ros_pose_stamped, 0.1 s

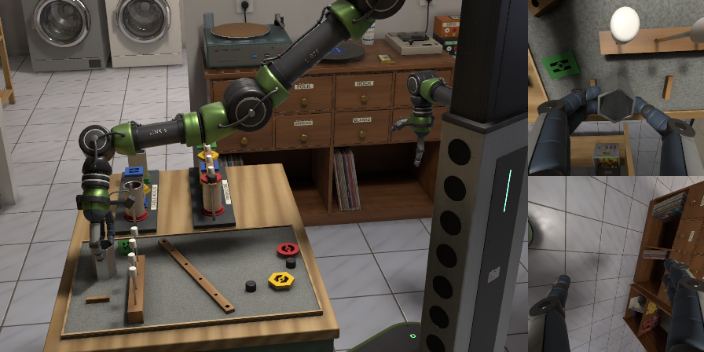R 384 -302 820, 50 -14 -86, 83 -22 51, 126, tips 0 -75 146, 12 74 147, -12 74 147. L 306 823 901, 0 0 -100, -79 62 0, 42, tips 0 30 145, 12 -29 146, -12 -29 146. Base. Camera -963 1337 1717, 71 -55 -44, -62 -79 -1
right_pose: {position: {x: 0.3841, y: -0.3024, z: 0.8202}, orientation: {x: 0.764, y: 0.587, z: 0.161, w: 0.212}}
right_gripper: {position: 0.1261}
right_thumb: {thumb_x: 0.0000, thumb_y: -0.0749, thumb_z: 0.1456}
right_index: {index_x: 0.0115, index_y: 0.0737, index_z: 0.1467}
right_middle: {middle_x: -0.0115, middle_y: 0.0737, middle_z: 0.1467}
left_pose: {position: {x: 0.3059, y: 0.8230, z: 0.9007}, orientation: {x: 0.437, y: -0.899, z: 0.000, w: 0.001}}
left_gripper: {position: 0.0422}
left_thumb: {thumb_x: 0.0000, thumb_y: 0.0301, thumb_z: 0.1450}
left_index: {index_x: 0.0115, index_y: -0.0291, index_z: 0.1465}
left_middle: {middle_x: -0.0115, middle_y: -0.0292, middle_z: 0.1464}
base: {forward: 0.0000, left: 0.0000, turn_left: 0.000}

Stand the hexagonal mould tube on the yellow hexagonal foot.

right_pose: {position: {x: 0.3843, y: -0.3026, z: 0.8201}, orientation: {x: 0.764, y: 0.587, z: 0.161, w: 0.212}}
right_index: {index_x: 0.0115, index_y: 0.0736, index_z: 0.1468}
right_middle: {middle_x: -0.0115, middle_y: 0.0736, middle_z: 0.1468}
left_pose: {position: {x: 0.3076, y: 0.8223, z: 0.9202}, orientation: {x: 0.433, y: -0.901, z: 0.000, w: 0.002}}
left_gripper: {position: 0.0262}
left_thumb: {thumb_x: 0.0000, thumb_y: 0.0143, thumb_z: 0.1403}
left_index: {index_x: 0.0115, index_y: -0.0185, index_z: 0.1437}
left_middle: {middle_x: -0.0115, middle_y: -0.0186, middle_z: 0.1437}
